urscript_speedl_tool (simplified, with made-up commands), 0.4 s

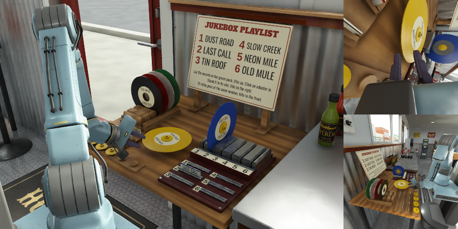R -134 605 1019, 74 56 38, 50 -83 26, 24. Base. Camera 647, -1 44 90, 100 3 0

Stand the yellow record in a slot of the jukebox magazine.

speedl(in_tool([-0.003, -0.002, 0.062, -0.02, -0.01, -0.02]), a=5)
rq_move(169)
set_base([0.000, 0.000, 0.000])
